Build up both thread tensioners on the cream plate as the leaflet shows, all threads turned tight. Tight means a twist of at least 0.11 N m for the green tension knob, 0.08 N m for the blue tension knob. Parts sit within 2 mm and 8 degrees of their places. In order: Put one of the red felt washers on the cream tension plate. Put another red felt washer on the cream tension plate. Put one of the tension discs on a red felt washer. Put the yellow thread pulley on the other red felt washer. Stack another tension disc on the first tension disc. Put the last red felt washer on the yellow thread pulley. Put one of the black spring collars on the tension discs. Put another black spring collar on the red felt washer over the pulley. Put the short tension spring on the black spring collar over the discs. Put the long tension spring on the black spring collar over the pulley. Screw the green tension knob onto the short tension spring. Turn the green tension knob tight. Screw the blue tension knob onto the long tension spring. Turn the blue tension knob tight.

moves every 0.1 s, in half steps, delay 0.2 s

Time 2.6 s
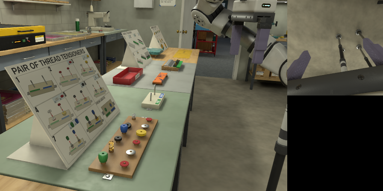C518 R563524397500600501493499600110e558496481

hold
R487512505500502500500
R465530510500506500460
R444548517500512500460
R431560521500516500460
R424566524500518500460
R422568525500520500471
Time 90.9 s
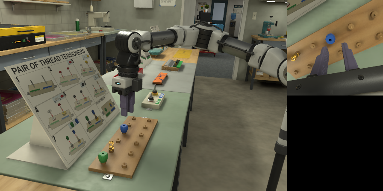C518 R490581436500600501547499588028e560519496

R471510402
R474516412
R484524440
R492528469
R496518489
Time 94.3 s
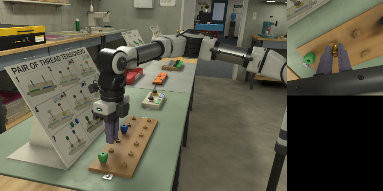C518 R483589411499600501547500588013e544525475

R530486600
R529488602
R529490602
R529490602
R528490600
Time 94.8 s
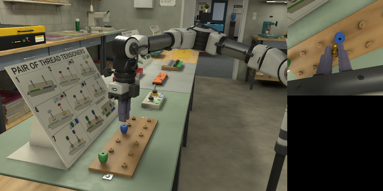C518 R490583436499600500547500588013e556521493

R528488600
R528488600
R530490602
R530490602
R529490602
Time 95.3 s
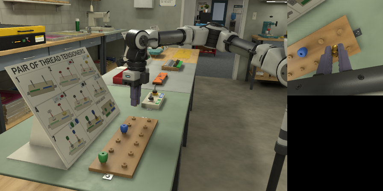C518 R498580463499600500547500588013e573520509

R528488600
R528488600
R528490600502500499500
R529490602
R529488602
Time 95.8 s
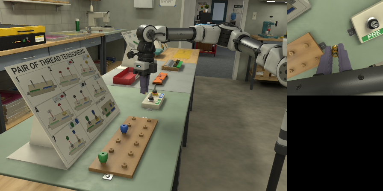C518 R507577494500600500547500588013e593519520

R528488600
R528490600
R528492600
R526498595
R525506585
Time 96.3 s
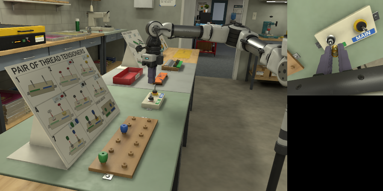C518 R514574519500600500547500588013e603520523

R514520554
R505530521
R501522504
R500508500
hold
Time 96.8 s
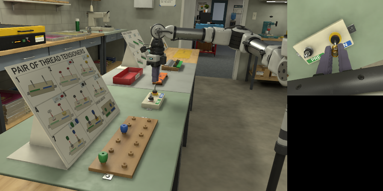C518 R518579534500600500547500588013e608523524

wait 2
R500502500
R500506500
R500510500
R500510500
R500512500
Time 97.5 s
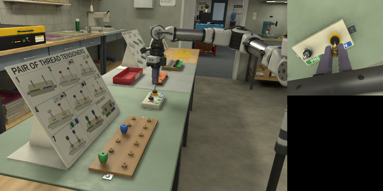C518 R518580534500600500547500588013e608523525

R499512498
R499512498
R500512500
R500512500
R500510500
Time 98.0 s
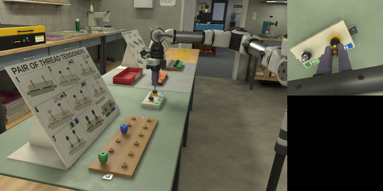C518 R518583533500600500547500588013e608525525

R500510500
R501512502
R501512502
R500510500
R499510498
